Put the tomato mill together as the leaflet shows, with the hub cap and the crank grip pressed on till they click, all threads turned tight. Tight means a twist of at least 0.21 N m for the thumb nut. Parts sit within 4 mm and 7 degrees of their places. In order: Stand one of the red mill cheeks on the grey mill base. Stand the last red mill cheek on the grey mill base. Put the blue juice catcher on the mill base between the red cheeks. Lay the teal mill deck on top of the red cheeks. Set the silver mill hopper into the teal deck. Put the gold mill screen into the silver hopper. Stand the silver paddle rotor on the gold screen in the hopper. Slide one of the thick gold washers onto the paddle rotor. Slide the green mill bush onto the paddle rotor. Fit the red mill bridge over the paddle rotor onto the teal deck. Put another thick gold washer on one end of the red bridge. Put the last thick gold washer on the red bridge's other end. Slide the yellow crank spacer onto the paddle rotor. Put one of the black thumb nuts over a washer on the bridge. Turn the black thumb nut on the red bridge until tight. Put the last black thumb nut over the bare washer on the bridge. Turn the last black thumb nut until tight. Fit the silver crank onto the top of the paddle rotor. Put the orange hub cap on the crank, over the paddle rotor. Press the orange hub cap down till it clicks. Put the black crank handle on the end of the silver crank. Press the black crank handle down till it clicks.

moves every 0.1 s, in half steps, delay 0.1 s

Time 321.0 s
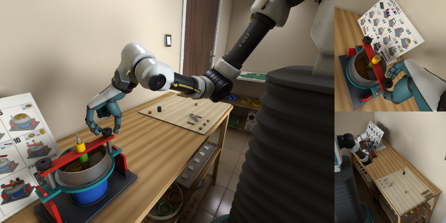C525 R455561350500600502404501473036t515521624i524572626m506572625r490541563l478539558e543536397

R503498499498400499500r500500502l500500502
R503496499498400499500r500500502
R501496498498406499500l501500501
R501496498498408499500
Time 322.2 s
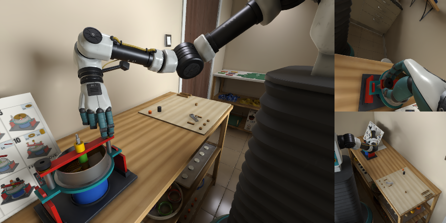C525 R455561349499600499550500414025t515525625i524565626m506566625r490541566l479539559e516516391

Ri500496500m500498500
Rt500508498i499497499m500499499
Rt501514497i499496498m500497498r500500497l500500498
Rt501517496i498494498m500495498
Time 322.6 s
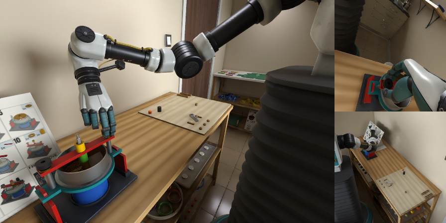C525 R455561349499600499555500416023t515526624i524564626m506564625r490541565l479539559e515516389

Ri499493497r500500497l501500497
Ri499491497m500494497r500500497
R504496500500504500500l501501497
R504496500500510500500m500494498r500500497
R502496501502530501500
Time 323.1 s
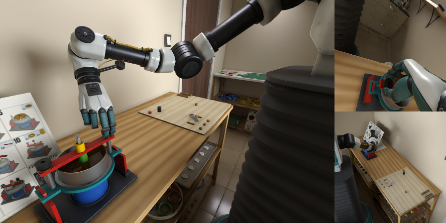C525 R455562349500600500553500415021t515527624i525564625m506563624r490541561l479540555e516516390

R502496501502556501500t502515496i498492498r500501497l500500498
R502496501500578500500
R504496502499592502500
R503496499499596502500t503514497r499501498l500501499
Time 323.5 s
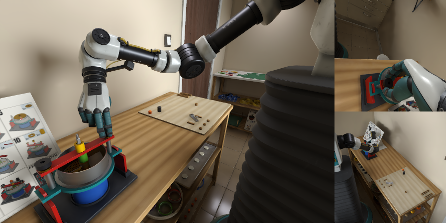C525 R455562350500600501513501401021t514527624i524564626m506564625r491541558l479540553e524519406

R503496499497594501500
R503496497497592501500
R503498497500592500500t504514496r500501499l500501499
R503498497500592500500
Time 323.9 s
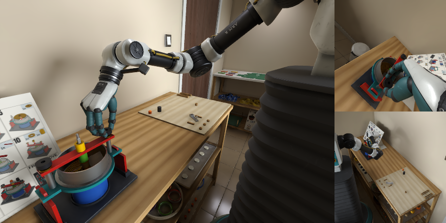C525 R455562350500600500448500415022t514528624i524564626m506564625r490542557l479541552e534523415

R503496499500596500500
R502498501502600501500
R501496498502602501500
R501496498502602501500
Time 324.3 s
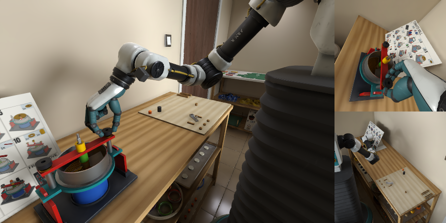C525 R455562350500600500406500467021t515528624i524564626m506564625r490543556l478542551e542535400

R503498499503602499500
R503498499503600499500
R503496499503602499500
R503496499503598499500
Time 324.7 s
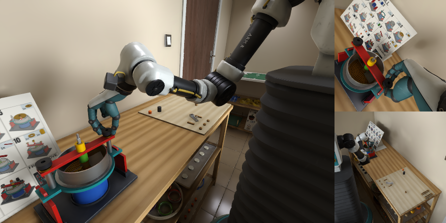C525 R455562350500600500411500545022t516527624i524564626m506563625r490543556l478542551e544539377

R503496499501592498500
R503496497501576498500
R505496498503550499500
R504496500502526501500t501509498i499494499m500496499
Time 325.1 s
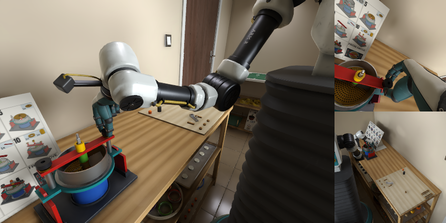C525 R455562350501600500446500584021t515527624i524564626m506564625r490543556l478542551e538535364

R504496500500510500500t500502500i500499500m500499500
R503496499498500499500t500498500i500502500m500501500
R503496499501492498500t500497500i500504500m500503500
R503496499500480500500t500494500i500508500m500507500r500500501l500500501
